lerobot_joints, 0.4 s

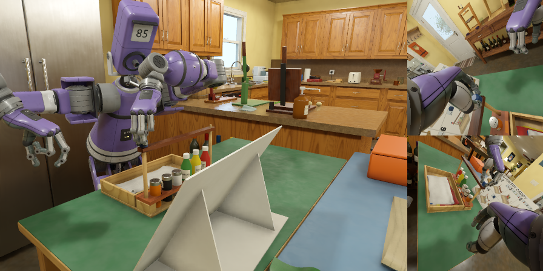R joints 124 80 -73 97 118 -80 -43, 472 -342 184, 0 0 -100, 46 89 0, 38, tips 15 20 124, 24 73 125, 7 74 125, -10 40 66. L joints 143 14 -91 93 79 -65 48, 542 -115 222, 6 -1 -100, -79 60 -6, 13, tips 15 -33 124, 24 -60 125, 5 -62 125, -11 -43 56. Torso joints 323. Base. Camera 1218 -372 424, -80 54 -26, 56 83 1
{"right_j1.pos": 123.8, "right_j2.pos": 79.9, "right_j3.pos": -73.5, "right_j4.pos": 96.7, "right_j5.pos": 118.0, "right_j6.pos": -80.1, "right_j7.pos": -43.5, "right_grip.pos": 40, "right_thumb_x.pos": 15.2, "right_thumb_y.pos": 20.2, "right_thumb_z.pos": 124.4, "right_index_x.pos": 23.7, "right_index_y.pos": 73.3, "right_index_z.pos": 125.3, "right_middle_x.pos": 6.7, "right_middle_y.pos": 73.5, "right_middle_z.pos": 125.0, "right_ring_x.pos": -9.9, "right_ring_y.pos": 40.2, "right_ring_z.pos": 65.9, "left_j1.pos": 142.8, "left_j2.pos": 13.9, "left_j3.pos": -90.8, "left_j4.pos": 93.1, "left_j5.pos": 79.0, "left_j6.pos": -65.1, "left_j7.pos": 47.8, "left_grip.pos": 13, "left_thumb_x.pos": 15.5, "left_thumb_y.pos": -33.4, "left_thumb_z.pos": 124.2, "left_index_x.pos": 23.9, "left_index_y.pos": -60.3, "left_index_z.pos": 124.6, "left_middle_x.pos": 5.0, "left_middle_y.pos": -61.7, "left_middle_z.pos": 124.8, "left_ring_x.pos": -10.8, "left_ring_y.pos": -43.0, "left_ring_z.pos": 55.7, "t1.pos": 323.3, "forward.pos": 0.0, "left.pos": 0.0, "turn_left.pos": 0.0}

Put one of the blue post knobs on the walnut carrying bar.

{"right_j1.pos": 123.8, "right_j2.pos": 79.9, "right_j3.pos": -73.5, "right_j4.pos": 96.7, "right_j5.pos": 118.0, "right_j6.pos": -80.2, "right_j7.pos": -43.5, "right_grip.pos": 40, "right_thumb_x.pos": 15.1, "right_thumb_y.pos": 19.5, "right_thumb_z.pos": 124.8, "right_index_x.pos": 23.6, "right_index_y.pos": 72.6, "right_index_z.pos": 125.1, "right_middle_x.pos": 6.7, "right_middle_y.pos": 73.6, "right_middle_z.pos": 125.0, "right_ring_x.pos": -9.9, "right_ring_y.pos": 40.2, "right_ring_z.pos": 66.0, "left_j1.pos": 142.4, "left_j2.pos": 13.9, "left_j3.pos": -91.1, "left_j4.pos": 93.4, "left_j5.pos": 78.5, "left_j6.pos": -64.8, "left_j7.pos": 48.2, "left_grip.pos": 0, "left_thumb_x.pos": 16.5, "left_thumb_y.pos": -61.4, "left_thumb_z.pos": 112.2, "left_index_x.pos": 21.9, "left_index_y.pos": -47.3, "left_index_z.pos": 119.5, "left_middle_x.pos": 5.0, "left_middle_y.pos": -44.6, "left_middle_z.pos": 116.6, "left_ring_x.pos": -10.8, "left_ring_y.pos": -43.0, "left_ring_z.pos": 55.6, "t1.pos": 323.3, "forward.pos": -0.1, "left.pos": -0.1, "turn_left.pos": 0.0}
